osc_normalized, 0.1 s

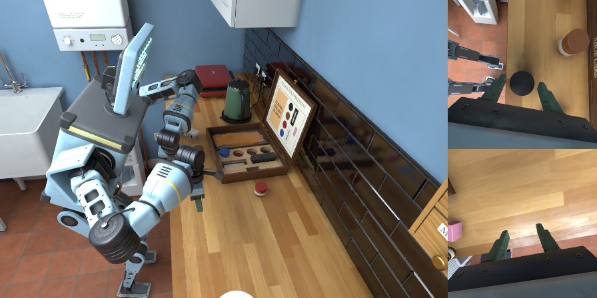R 432 -274 118, 10 1 -100, 17 -98 0, 57. L 311 21 50, 1 40 -91, 100 -3 0, 66. Base. Camera 482 -946 885, 4 79 -62, 100 -2 3

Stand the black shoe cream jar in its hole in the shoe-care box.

[0.000, 0.000, 0.000, 0.000, 0.000, 0.000, -0.03, 0.002, 0.006, -0.008, 0.000, 0.000, 0.000, 0.24, 0.000, 0.000, 0.000]
